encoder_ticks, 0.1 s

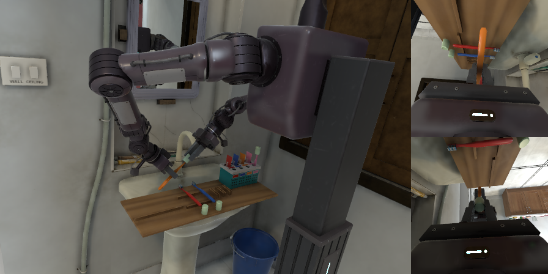R joints 72 27 -108 100 -24 -3 64, 403 112 199, 2 71 -70, -100 3 0, 22. L joints 70 62 -114 96 -26 25 32, 404 180 132, -1 -70 -72, 100 -2 0, 11. Torso joints 829. Base. Camera -432 693 623, 75 -58 -31, -58 -81 11
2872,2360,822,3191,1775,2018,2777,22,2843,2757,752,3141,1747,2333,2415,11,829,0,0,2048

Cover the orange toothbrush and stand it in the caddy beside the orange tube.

2877,2371,825,3204,1769,2016,2780,0,2843,2756,755,3143,1750,2340,2416,0,829,0,0,2048
